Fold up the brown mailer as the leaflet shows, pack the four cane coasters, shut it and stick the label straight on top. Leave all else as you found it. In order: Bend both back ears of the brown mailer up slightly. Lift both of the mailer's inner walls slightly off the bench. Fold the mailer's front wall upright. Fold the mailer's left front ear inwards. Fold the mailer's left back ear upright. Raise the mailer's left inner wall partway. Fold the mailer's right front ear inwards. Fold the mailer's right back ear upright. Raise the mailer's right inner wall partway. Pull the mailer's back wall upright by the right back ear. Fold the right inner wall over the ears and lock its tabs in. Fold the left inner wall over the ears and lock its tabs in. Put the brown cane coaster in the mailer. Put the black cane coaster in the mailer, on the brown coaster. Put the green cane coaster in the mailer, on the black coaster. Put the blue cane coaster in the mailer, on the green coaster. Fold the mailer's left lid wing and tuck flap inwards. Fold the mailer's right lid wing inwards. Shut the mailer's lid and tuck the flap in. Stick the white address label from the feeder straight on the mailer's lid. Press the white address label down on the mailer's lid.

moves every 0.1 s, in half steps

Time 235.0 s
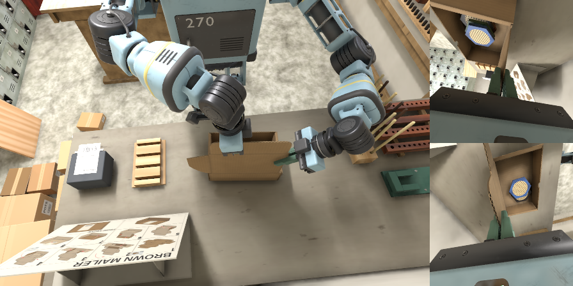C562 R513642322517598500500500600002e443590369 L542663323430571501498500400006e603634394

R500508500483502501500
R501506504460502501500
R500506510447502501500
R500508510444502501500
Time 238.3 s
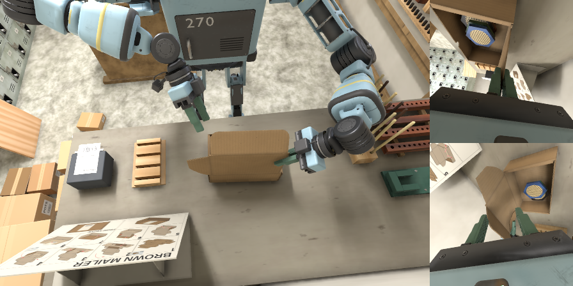C562 R489641340540577450518546587057e396572383 L542663322430571501499500400006e603634395

R453518471541486477500e434558517
R457526460532484479500e448578506
R460528453526482479500e460596499
R460534447528480477500e477604490
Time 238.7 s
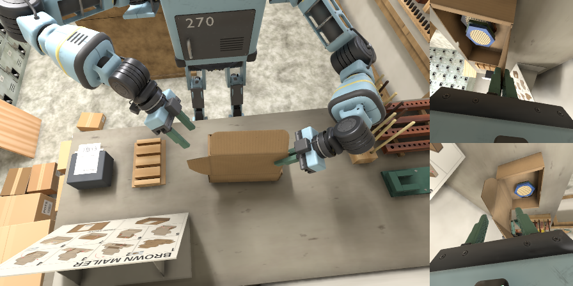C562 R480645331557579476514520597057e384589385 L542663322430571501499500400006e603634395

R464536439525480477500e502598480
R472536433524480478500e529584472
R493538424516484485500e557562459
R518542414508492491500e584544451
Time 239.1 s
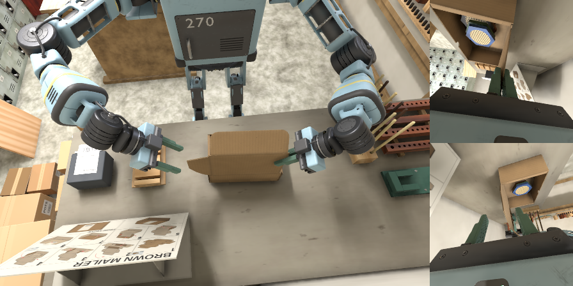C562 R474653316570571498502501600057e389606379 L542663322430571501499500400006e603634395

R537548434
R547548472
R533536509
R511516532
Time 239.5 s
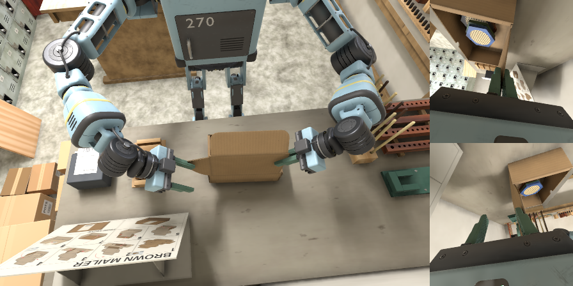C562 R482663309571570500501499600057e401613374 L542663322430571501499500400006e603634395

R504502543
R514504546
R525502541
R533500535
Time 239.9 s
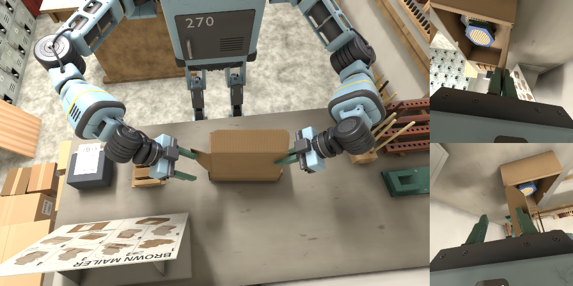C562 R484663318571571499501500600057e395611376 L542663323430571502497500400006e603634395

R538500528
R542500523
R542500517
R540500511
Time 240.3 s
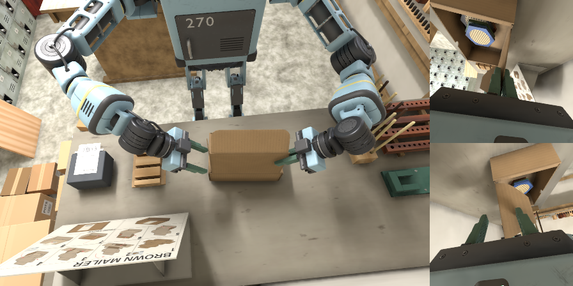C562 R492663323571571499501500600057e397611375 L542663322430571502498500400006e603634395

R538498500
R534498488
R528498487
R522500495500500500460
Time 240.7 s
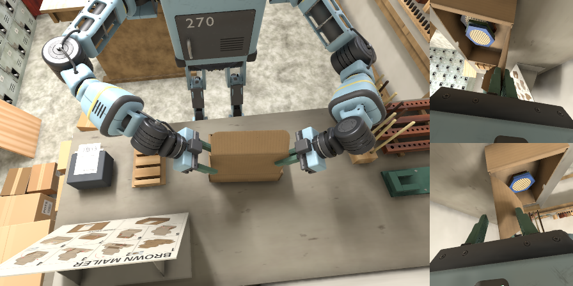C562 R499663322571571500501500600057e403611373 L542663322430571501499500400006e603634395

R514500502500500500460
R506500501500502500460
R502500499499502498464
hold
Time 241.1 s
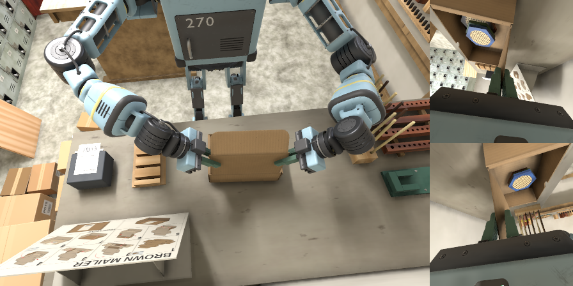C562 R501663322571571499501500600008e404611372 L542663323430571501498500400006e603634395

R501500502500500500500
hold
hold
R502500499500502500540 L499500498500498500540
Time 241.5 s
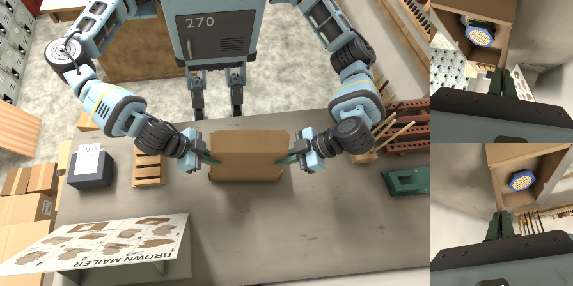C562 R501663322571571500500500600006e404611372 L542663322430571502497500400006e603634394

R502500499500502500540 L499500498500498500540
R500502500500502500540 L500500500500498500540
R500502500500502500528 L500502500500498500535
hold
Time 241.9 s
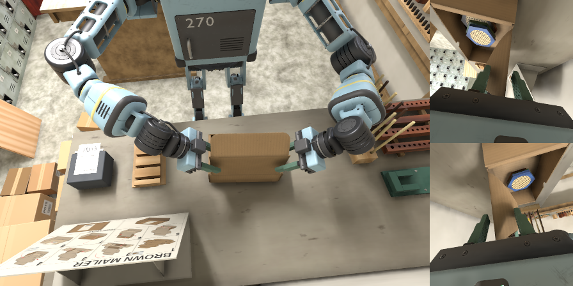C562 R501663322571570500501499600058e404611372 L542663322430571501498500400051e603634395

L500500500
hold
hold
R490498500 L513498500
R458496505e466490515 L547496504
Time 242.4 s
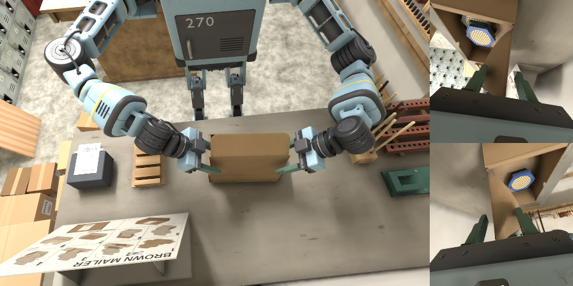C562 R500663322571570500501499600058e403611372 L543663322430571501498500400057e603634395

R434498514498500501532 L570484508500498497514
R435508527499500506500 L560458513497496493500
R451524542500500510500 L532432518493496488500e541462516
R477546554501500514500 L504418525491494482500
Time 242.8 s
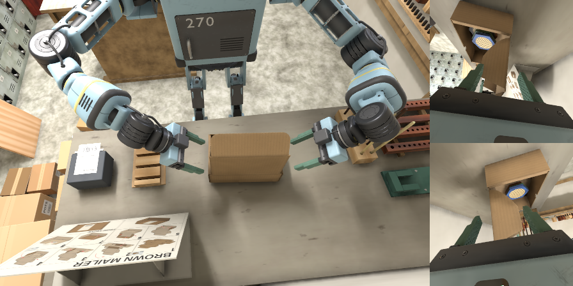C562 R487665328568573499501500600090e392609378 L555655325433575497501497400071e611629399

R502562566501500517500 L484414531490492478500
R511568571501500517500 L474410531488492476500
R509558562500500516500 L466414525488492476500
R503532536500500510500 L447430507488496476500
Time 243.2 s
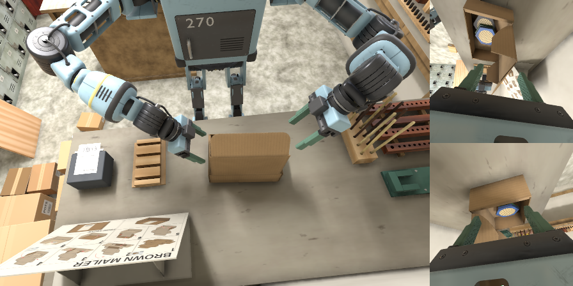C562 R488678342559581499501500600090e392607378 L550636331448584487506488401071e615620399

R500508510 L426450488488500476500
L412480468489502480500
L410500455490504485500
L410510449492504486500e415476453
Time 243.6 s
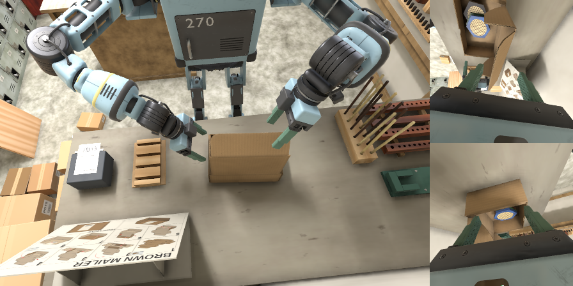C562 R488679343558582499501500600090e392607377 L532631325461590481502480402071e601613388

L422508458490504488500
R500500500 L456504477
L487502493
L502502499500500500500
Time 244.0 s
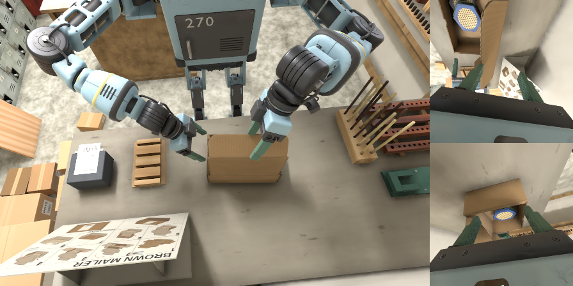C562 R488679343558582499501500600090e392607377 L522631319466591478499476403071e590610383

hold
R502504499
R505522496
R508538494e517516492
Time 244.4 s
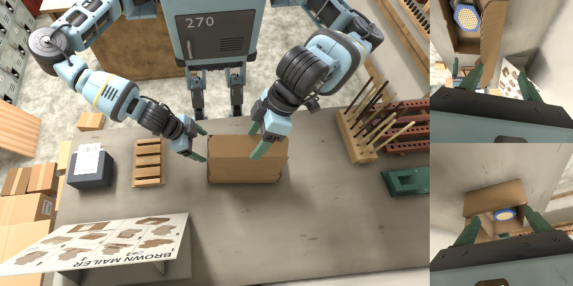C562 R489681343558582499501500600090e393608377 L522632319466591478499476403071e590609383

R507544492500498500500e518520491
R505538493 L500508503
R503524497 L498528520
L496546537
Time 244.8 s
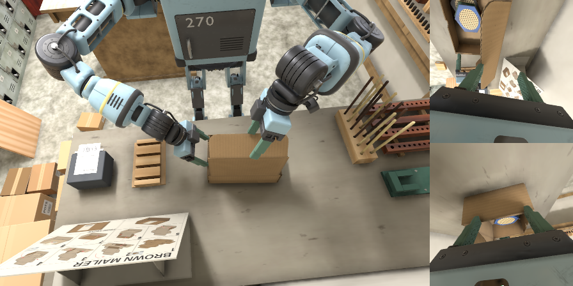C562 R490686342559581500500500600090e396611376 L522634322466591478499476403072e592611383

L498552548
L498552555
L498560561
L499568560
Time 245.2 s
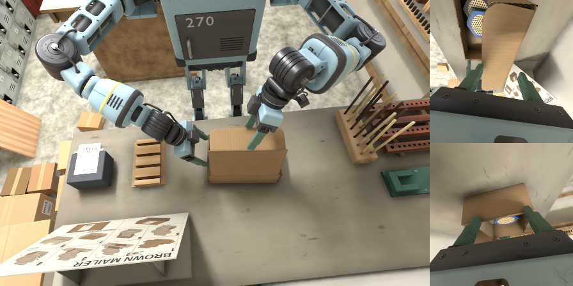C562 R490686342559581500500500600090e395611376 L521645334466592478499476403071e599619388

L499574550e533538528
L502574537e526534526
L500572526e519534521
L501566517503498500500
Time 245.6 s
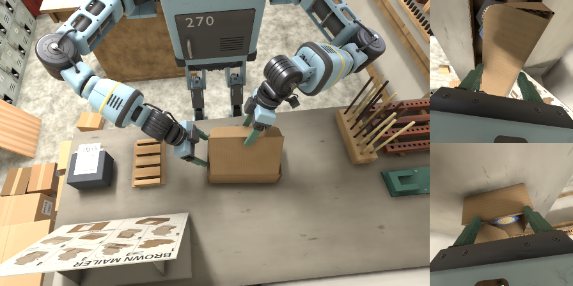C562 R490686342559581500500500600090e395611376 L521660343466591478499476403072e604627393

L502554509516500500500
L501542502526500500500
L502538499528500500500
L501540502523500500500
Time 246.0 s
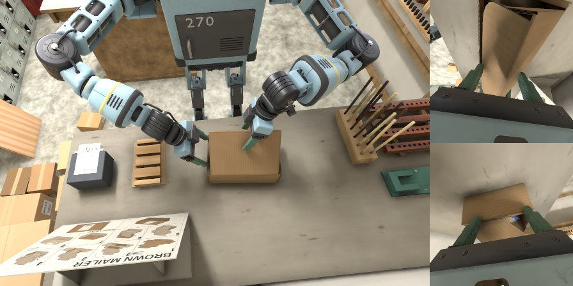C562 R490686342559581500500500600090e395611376 L521669345465594492499491400072e602631393

L503540503503500497500
L501536504486500498500
L502532506482500499500
L501530504487500500500
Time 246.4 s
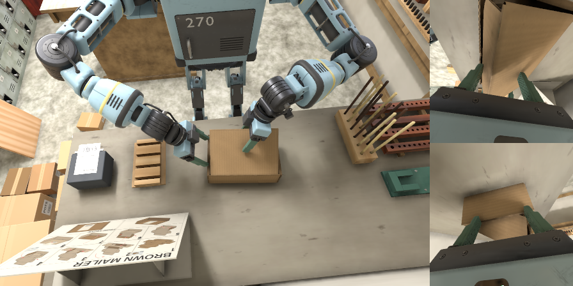C562 R490686342559581500500500600090e395612376 L521676347466593487499486401072e603635395

L501524502
L501520502503500500500
L501516502508500501500
L501516502513500500500
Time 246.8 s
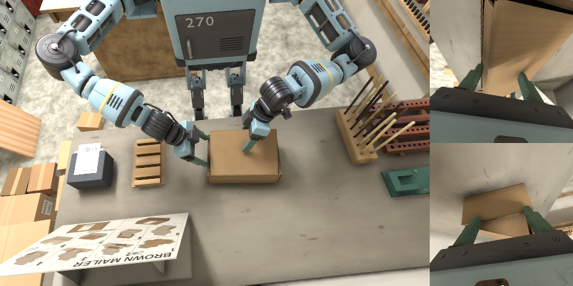C562 R490686342559581500500500600090e395611376 L521679348465593486499485401072e604636397

L501514502514500499500
L500514510510500500514
L501518530499500498500
L503524542492500499500e524508524
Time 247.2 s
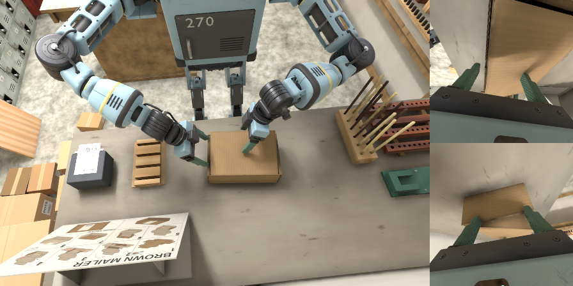C562 R490686342559581500500500600090e395611376 L521682351466594490499489401086e604638397

L503526529493500501500e518508519
L500524510
L500526503
L502520499
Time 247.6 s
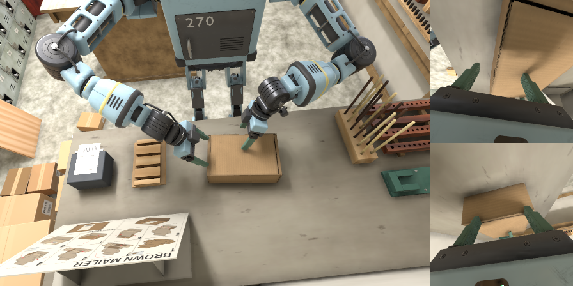C562 R490686342559581500500500600090e395611376 L521687356466593487499486401086e607640400

hold
L500500497
L500478497
L500454497
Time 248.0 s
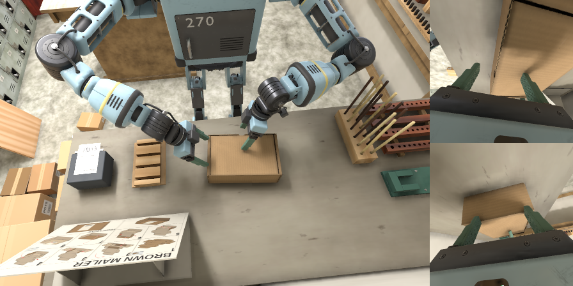C562 R490686342559581500500500600090e395611376 L521686356466593487499486401085e607639400

L500440497
R496508498500502503500 L513442497502500499504
R486478498503506500500 L551448493500500497500
R476450499506516495460 L585450488499502496500e555458527
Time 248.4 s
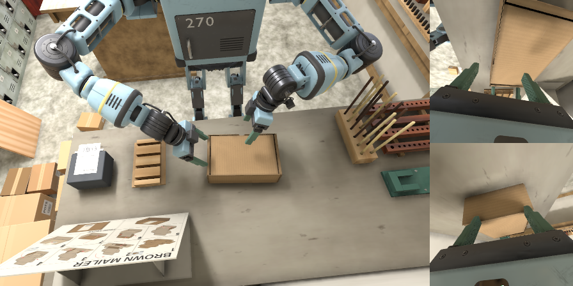C562 R488685342559581500502498600090e394611377 L526673355467594487499486401089e610634400

R472446500515534483460 L601450488499502496500e560454536
R467466501524550473460 L601452491499502496500e555460540
R466482499526556469470 L598454491501502494500e548464541
R466484496526558469500 L598452488499502493500e544464539
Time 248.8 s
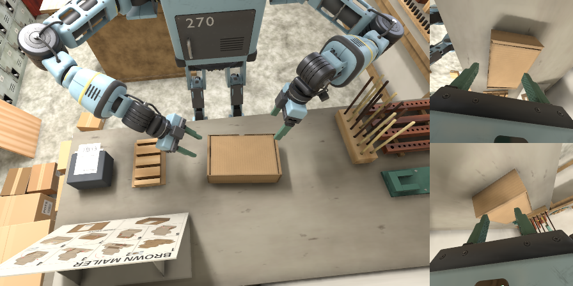C562 R482676341570570490532481593046e382609385 L547662353470594487497485401089e622625408

R466484496526558469500 L599452489498502494500
R468488498526554469500 L589460492499502496500
R472488497521546472500 L550476495500502497500
R478492498519538479500
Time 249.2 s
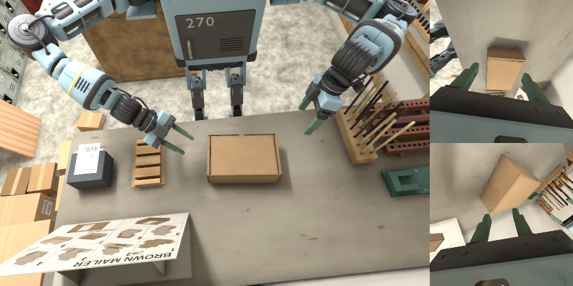C562 R475673340577557472558456569044e373607392 L565653351473595486495484401089e629619415

R478492498519536479500e512428493 L499504498
R475488497521544475500e517424492
R466486496525552470500e501454507
R452492495529562469500e480488524
